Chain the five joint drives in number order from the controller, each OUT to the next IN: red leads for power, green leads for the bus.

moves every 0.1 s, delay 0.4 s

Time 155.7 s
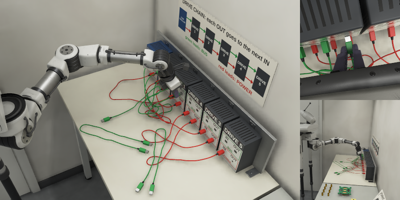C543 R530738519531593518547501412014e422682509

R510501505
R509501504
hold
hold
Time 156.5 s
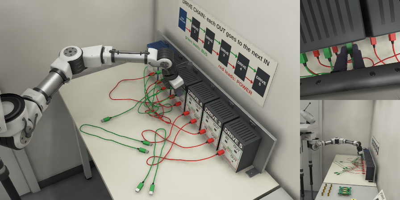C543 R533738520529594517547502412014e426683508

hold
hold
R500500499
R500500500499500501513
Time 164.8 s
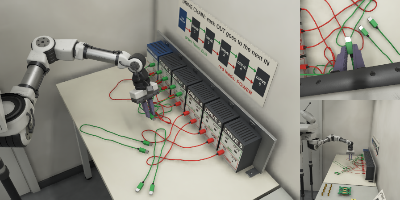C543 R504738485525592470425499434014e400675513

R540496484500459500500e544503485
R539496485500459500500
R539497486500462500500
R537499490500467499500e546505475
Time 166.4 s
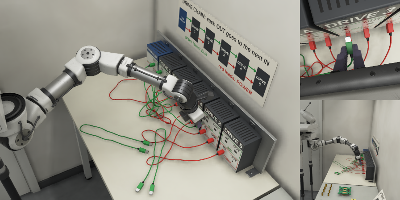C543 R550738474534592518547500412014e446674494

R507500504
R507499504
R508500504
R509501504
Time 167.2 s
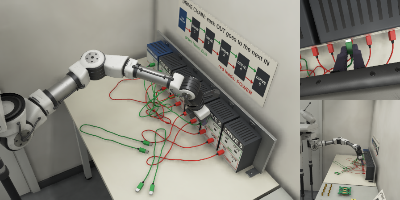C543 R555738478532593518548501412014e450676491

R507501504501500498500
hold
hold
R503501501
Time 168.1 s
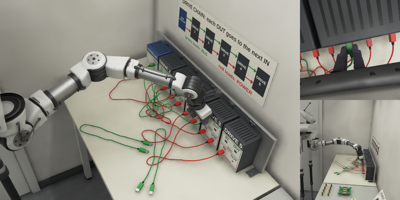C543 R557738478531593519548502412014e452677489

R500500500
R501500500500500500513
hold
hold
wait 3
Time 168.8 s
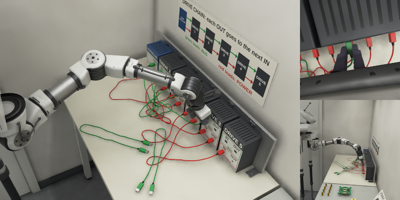C543 R557738478532593519548501412014e451676490

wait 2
R495493498
R490487496500501500500
R481484494500504500500
R472489493500508499500
R461498494501513498500e462489526
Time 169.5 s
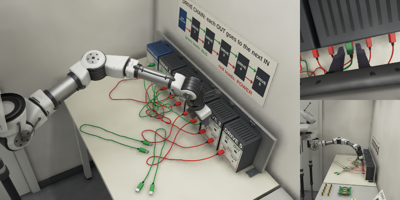C543 R557738478532593519548501412027e451676490

R453507496501518497517e453494531
R447514497501522497500e446501533
R446517498500523497500e444508531
R445519498500523497500e443510527
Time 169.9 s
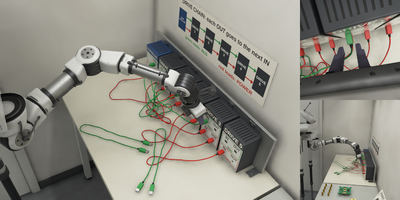C543 R550733476534592517543501410027e445672494

R445519497500524497500e443514523
R446518497499524497500e440516520
R447519498499523497500e442519515
R450520498499521497500e444520511
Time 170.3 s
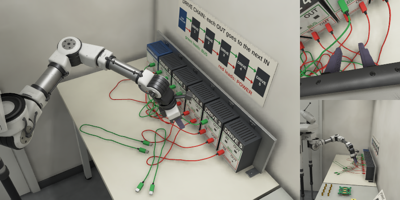C543 R530737474542591508517501401044e424672506

R455521498499519497500e449521507
R464519498499516498500e461517503
R474516499499512499500
R486509499
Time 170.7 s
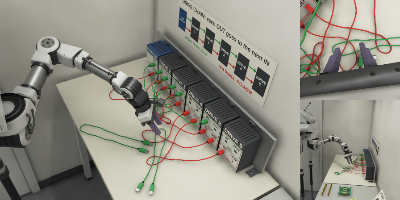C543 R508744473546588494485501401044e401677514

R495504500
hold
hold
hold
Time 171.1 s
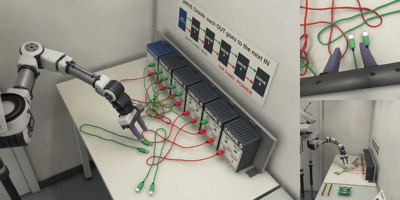C543 R493752471546587482463500407044e384684516

R505504497500501500483
R511509495
R514512493
R513511495
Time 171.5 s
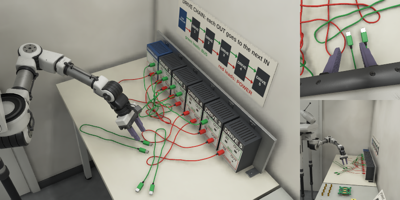C543 R492753471546587481462500408044e383685516

R508507497
hold
R501500500
hold
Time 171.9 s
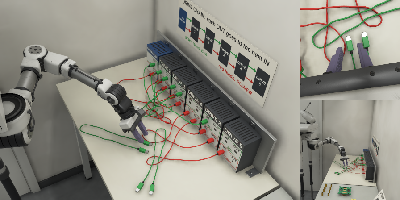C543 R496756469546587480461500408028e387687516

R500500500
hold
hold
hold
R500501500
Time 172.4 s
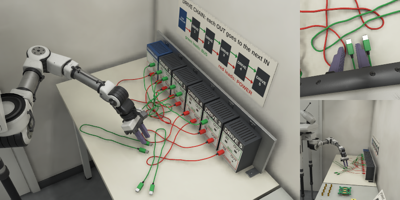C543 R498757469546587480461500408027e390689516

R500503500
R500504500
R500505500
R500505500
R500505500
R500505500
R500505500
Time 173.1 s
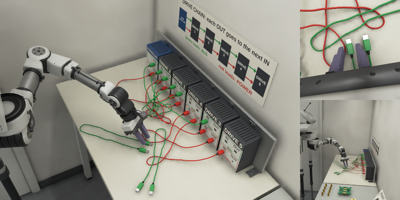C543 R498758469546587480461500408027e390689516

R500504500
hold
hold
R500500500
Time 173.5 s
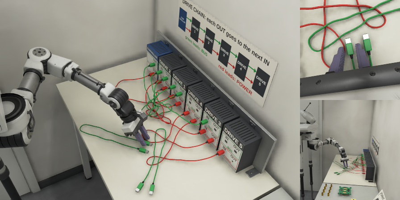C543 R498760469546587480461500408027e390691516

hold
R500500500500500500497
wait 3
R500500500500500500497
hold
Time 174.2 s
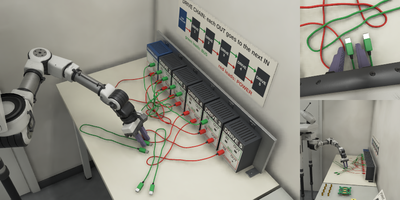C543 R498761469546587480461500408027e390691516

R500500500500500500497
hold
R500500500500500500497
hold
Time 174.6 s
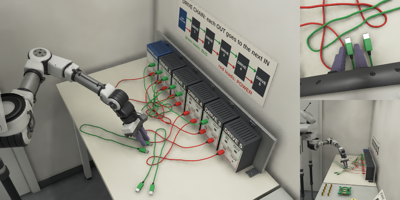C543 R498761469546587480461500408021e390691516

R500500500500500500497
hold
hold
hold
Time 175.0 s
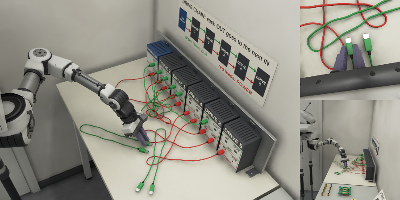C543 R498761469546587480461500408015e390691516

R500493500500500500493e499492500
R501484501500499500493
R505472505500496500493
R510466510500492500500
R519463517500486500500e509477497
R525465523500480500500e514475496
R532471529500474500500e521476495
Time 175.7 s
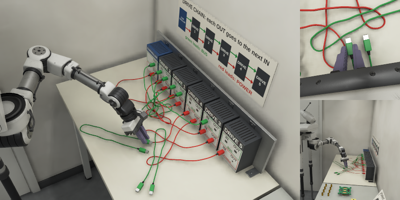C543 R498757469546587481462500408014e390689516

R536478533500470500500e527480494
R539482535499469500500e534483492
R539485535500468500500e538485490
R538488534500470500500e538489489
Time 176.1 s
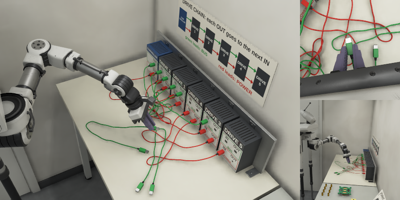C543 R506743477549587491483500401014e393680515

R536492531501474500500e537494489
R532499527500482500500e532502491
R528504520500490499500e526506493
R522508514500496499500
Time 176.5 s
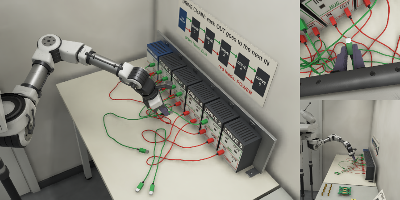C543 R521736491548587513526500403014e406673512

R516508509501499500500
R508506505
hold
hold
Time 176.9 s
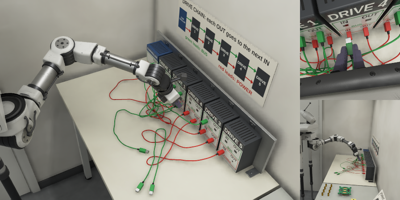C543 R532736500544587522546499411014e419673509

hold
hold
R504499501
R508499502501500501500
R509500503
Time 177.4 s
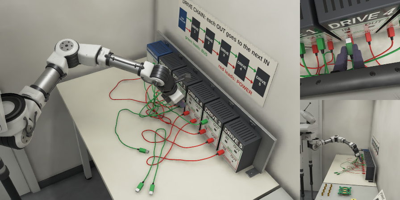C543 R536738503544587523547500412014e423675508

R508501503
R507500504
R507500503
R508500504
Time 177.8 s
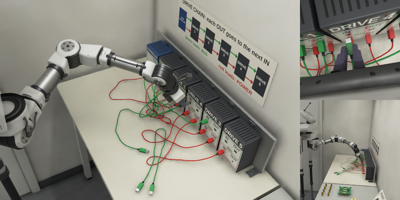C543 R538738504543587524547501412014e425676507

R509501504500500499500
R509501504
R510501505e506500497
R509501504
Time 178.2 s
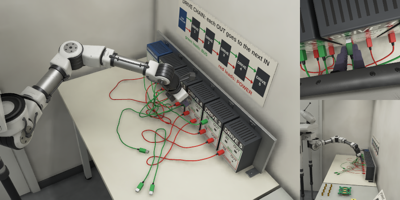C543 R540738505542587524547501412014e427677506

R507501503
hold
hold
R503501501
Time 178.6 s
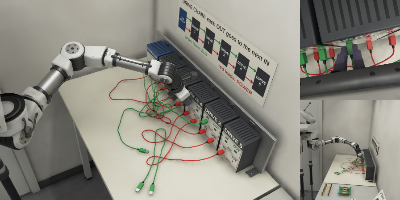C543 R542738506542588524547501412014e429677505

R499500499
hold
R499500499
hold
hold
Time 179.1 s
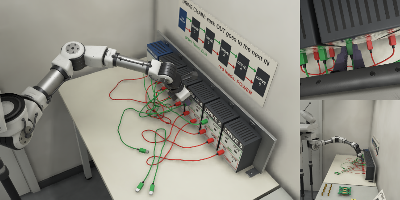C543 R542738506541588524548501412014e429677505

R500500499
R501500500500500500513
hold
hold
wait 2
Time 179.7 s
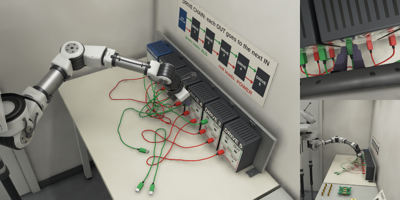C543 R542738506543587525547501412014e428677506

hold
hold
hold
R495493498
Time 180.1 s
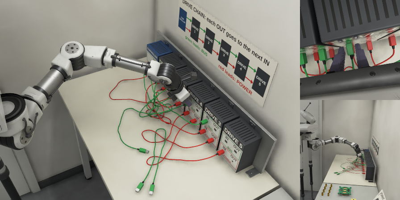C543 R542738506543587525548501412027e429677506

R489487494500501500500
R481484488500503500500e481486505
R474489482500507500500e476487507
R466499474500512500500e469492510
R460510468500516500517e464499512
R457516464500518500500e463504512
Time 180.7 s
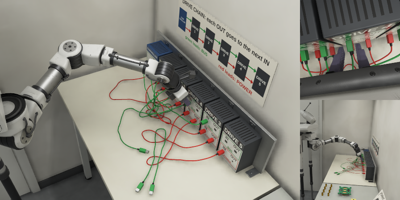C543 R539735504544587524547501412027e427675506

R456518463499519500500e463506511
R455518463499520500500e464508509
R455519463500520500500e464508508
R456520463500519501500e469509506
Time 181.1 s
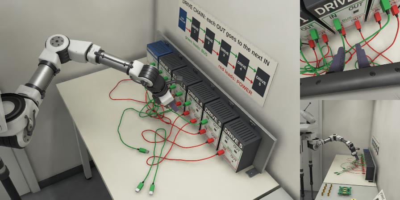C543 R526735493547587517531501405027e415672510

R457520464499519501500e470510505
R460520466499518501500e474511504
R463520470499516500500e477509502
R471518475500513500500e483509502
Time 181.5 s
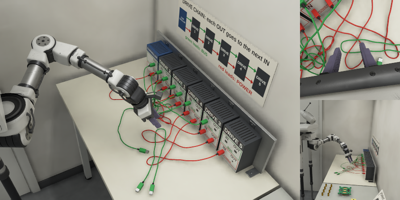C543 R510741480550586505508501400044e400674513

R478514482500510500500e488507501
R488508490
hold
hold
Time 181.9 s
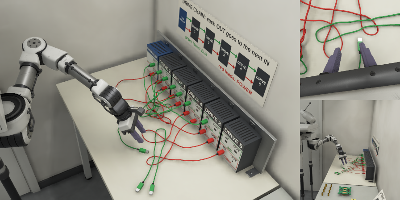C543 R492750465549587491481500402044e389678515

hold
R503504499500502500483
R507508497500504500500
R510512496500505500500
R511514497500505500500
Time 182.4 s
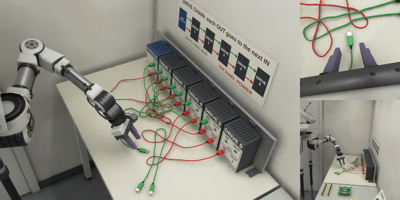C543 R488753461548587487475500403044e386680515

R509514498500504500500
R506513498
R503509498
R502507499
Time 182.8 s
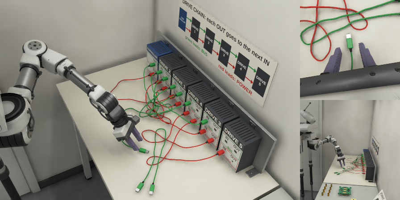C543 R490755460548587486471500404042e389682515

hold
hold
hold
hold
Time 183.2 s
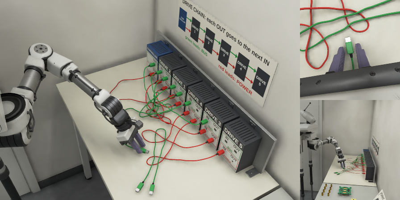C543 R493760459547587483467500406027e393686516

hold
R500500500500500500473
hold
hold
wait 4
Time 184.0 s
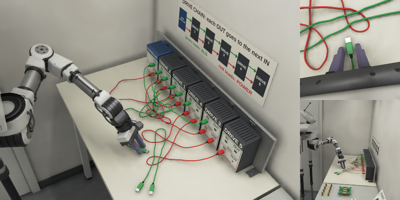C543 R494761459547587484467500406027e393687516

hold
R501496500
R501488500
R505479500500498500500e504484497
R512471500500495500500
R523466499500491500500
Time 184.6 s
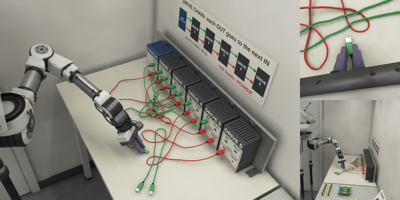C543 R494761459547587484467500406014e393687516

R534465498500486500500
R542470497499482500500e543482490
R548477498499479500500e549484487
R551483498500478500500e553486483
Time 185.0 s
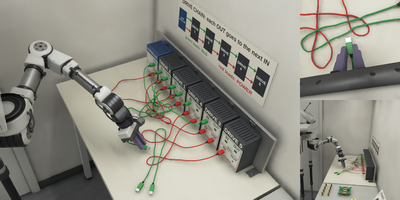C543 R496754459548587485470500405014e394682515

R553487498500477500500e556492479
R554488498500477500500e556494475
R555488499500477500500e554496472
R553490499500478500500e551497469
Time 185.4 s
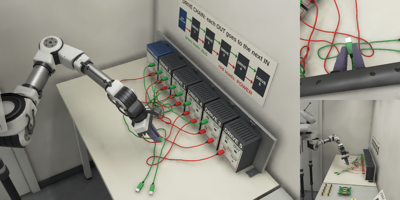C543 R512742459550587496493499400014e410675512

R550492500500480499500e547500468
R544497503501484499500e538503472
R537503507501490500500e529507478
R529508510500495500500
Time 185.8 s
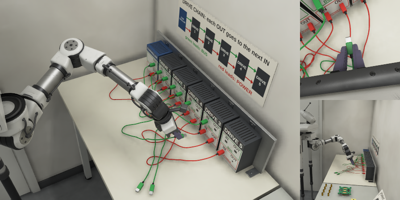C543 R530737459548587510521499402014e432672503

R521509510
R512507507
R505504504
R501501501
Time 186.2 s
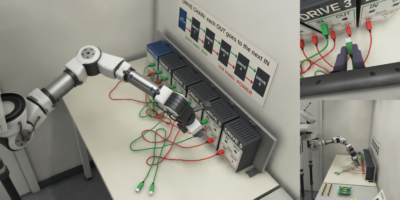C543 R550735459544587522545500411014e448673491

hold
hold
R505499502501499500500
R509499504502499500500
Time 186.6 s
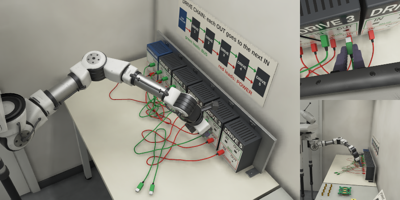C543 R557738463544587523547500412014e452676489

R510500505
R508500505
R507500504
R507500503
R508500504
